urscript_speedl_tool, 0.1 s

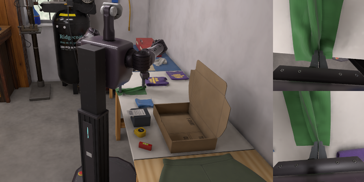R 91 858 1891, 0 100 0, -17 0 98, 2. L -100 879 1820, 1 100 1, 17 0 -99, 2. Base. Camera 902, 2 43 90, 100 -4 0

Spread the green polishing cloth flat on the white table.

speedl(in_tool([0.000, -0.054, 0.065, 0.00, 0.00, 0.00]), a=5) # right
rq_move(253) # right
speedl(in_tool([0.000, 0.000, 0.000, 0.00, 0.00, 0.00]), a=5) # left
rq_move(254) # left
set_base([0.000, 0.000, 0.00])
